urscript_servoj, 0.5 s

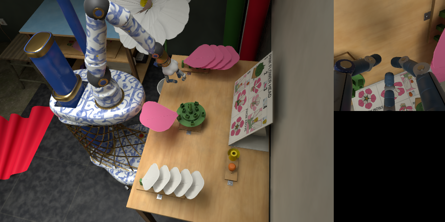R joints -42 12 -14 140 20 6 -33, 398 185 907, 34 18 -92, 68 63 37, 25, tips 0 -24 146, 10 6 147, -22 13 147. Torso joints 524. Base. Camera 635 -702 1933, -21 53 -82, 97 21 -11
servoj([-0.7366, 0.2066, -0.2429, 2.4483, 0.3542, 0.1023, -0.5684])
rq_move(210)
set_thumb([0.000, -0.024, 0.146])
set_index([0.010, 0.006, 0.147])
set_middle([-0.022, 0.013, 0.147])
set_torso([0.524])
set_base([0.000, 0.000, 0.0000])

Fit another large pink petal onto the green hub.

servoj([-0.7397, 0.3146, -0.0770, 2.3081, 0.1785, 0.1915, -0.8022])
rq_move(209)
